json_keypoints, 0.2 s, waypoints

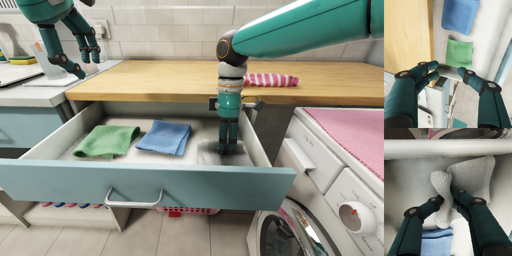R 535 -86 784, -17 1 -98, -98 5 17, 4, tips 0 -14 146, 12 8 148, -12 7 148. L 564 229 989, 36 -2 -93, -93 4 -36, 36, tips 0 27 146, 12 -26 146, -12 -26 146. Base. Head 0 33. Camera 197 0 1063, 84 0 -54, 0 -100 0
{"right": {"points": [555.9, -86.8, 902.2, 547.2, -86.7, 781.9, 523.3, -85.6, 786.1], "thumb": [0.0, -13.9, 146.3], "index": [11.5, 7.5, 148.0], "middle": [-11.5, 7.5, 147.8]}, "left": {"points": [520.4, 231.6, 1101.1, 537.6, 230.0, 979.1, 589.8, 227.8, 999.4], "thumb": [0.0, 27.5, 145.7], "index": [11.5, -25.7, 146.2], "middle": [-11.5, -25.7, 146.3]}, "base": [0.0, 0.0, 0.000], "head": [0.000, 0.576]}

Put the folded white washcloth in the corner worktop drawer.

{"right": {"points": [561.7, -87.0, 902.7, 554.3, -86.8, 782.5, 534.5, -85.8, 785.4], "thumb": [0.0, 2.8, 139.2], "index": [11.5, -6.6, 141.4], "middle": [-11.5, -6.4, 141.3]}, "left": {"points": [520.4, 231.7, 1101.1, 537.3, 230.1, 979.0, 590.0, 227.9, 999.5], "thumb": [0.0, 27.7, 145.7], "index": [11.5, -26.0, 146.3], "middle": [-11.5, -26.1, 146.3]}, "base": [-0.1, 0.0, 0.000]}
